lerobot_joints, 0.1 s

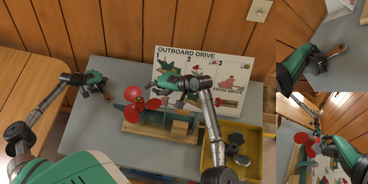R joints 86 21 -54 70 96 -78 -38, 584 5 271, 2 17 -99, 15 97 17, 0, tips 32 78 94, 29 110 122, 6 41 64, -10 38 59, -22 37 55. L joints 52 48 -44 64 82 -44 -32, 644 345 -2, 11 -6 -99, -88 46 -13, 10, tips 17 -29 106, 18 -64 108, 7 -43 74, -10 -40 66, -22 -39 60. Torso joints 226. Base. Camera -72 -208 1417, 47 22 -86, 42 -91 -1
{"right_j1.pos": 85.8, "right_j2.pos": 21.3, "right_j3.pos": -53.6, "right_j4.pos": 70.0, "right_j5.pos": 96.1, "right_j6.pos": -78.1, "right_j7.pos": -38.1, "right_grip.pos": 0, "right_thumb_x.pos": 32.4, "right_thumb_y.pos": 77.9, "right_thumb_z.pos": 94.0, "right_index_x.pos": 28.8, "right_index_y.pos": 109.8, "right_index_z.pos": 121.6, "right_middle_x.pos": 5.7, "right_middle_y.pos": 40.6, "right_middle_z.pos": 64.1, "right_ring_x.pos": -10.0, "right_ring_y.pos": 37.9, "right_ring_z.pos": 59.1, "right_little_x.pos": -21.8, "right_little_y.pos": 37.4, "right_little_z.pos": 54.7, "left_j1.pos": 51.6, "left_j2.pos": 47.9, "left_j3.pos": -43.5, "left_j4.pos": 64.4, "left_j5.pos": 82.4, "left_j6.pos": -44.4, "left_j7.pos": -32.3, "left_grip.pos": 11, "left_thumb_x.pos": 17.2, "left_thumb_y.pos": -28.5, "left_thumb_z.pos": 106.1, "left_index_x.pos": 17.7, "left_index_y.pos": -64.1, "left_index_z.pos": 107.8, "left_middle_x.pos": 6.6, "left_middle_y.pos": -43.3, "left_middle_z.pos": 74.1, "left_ring_x.pos": -9.7, "left_ring_y.pos": -40.0, "left_ring_z.pos": 66.0, "left_little_x.pos": -21.5, "left_little_y.pos": -38.6, "left_little_z.pos": 59.5, "t1.pos": 226.4, "forward.pos": 0.0, "left.pos": 0.0, "turn_left.pos": 0.0}

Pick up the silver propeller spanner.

{"right_j1.pos": 85.9, "right_j2.pos": 21.2, "right_j3.pos": -53.6, "right_j4.pos": 69.8, "right_j5.pos": 96.1, "right_j6.pos": -78.1, "right_j7.pos": -38.2, "right_grip.pos": 0, "right_thumb_x.pos": 33.2, "right_thumb_y.pos": 78.1, "right_thumb_z.pos": 94.1, "right_index_x.pos": 28.9, "right_index_y.pos": 109.7, "right_index_z.pos": 121.6, "right_middle_x.pos": 5.7, "right_middle_y.pos": 40.6, "right_middle_z.pos": 64.0, "right_ring_x.pos": -10.0, "right_ring_y.pos": 38.1, "right_ring_z.pos": 59.0, "right_little_x.pos": -21.5, "right_little_y.pos": 37.5, "right_little_z.pos": 55.4, "left_j1.pos": 51.5, "left_j2.pos": 47.6, "left_j3.pos": -43.5, "left_j4.pos": 64.0, "left_j5.pos": 82.6, "left_j6.pos": -44.3, "left_j7.pos": -32.9, "left_grip.pos": 5, "left_thumb_x.pos": 17.7, "left_thumb_y.pos": -31.4, "left_thumb_z.pos": 106.1, "left_index_x.pos": 18.2, "left_index_y.pos": -59.2, "left_index_z.pos": 107.8, "left_middle_x.pos": 6.6, "left_middle_y.pos": -43.3, "left_middle_z.pos": 74.3, "left_ring_x.pos": -9.8, "left_ring_y.pos": -39.9, "left_ring_z.pos": 66.0, "left_little_x.pos": -21.5, "left_little_y.pos": -39.1, "left_little_z.pos": 58.7, "t1.pos": 226.3, "forward.pos": 0.0, "left.pos": 0.0, "turn_left.pos": 0.0}
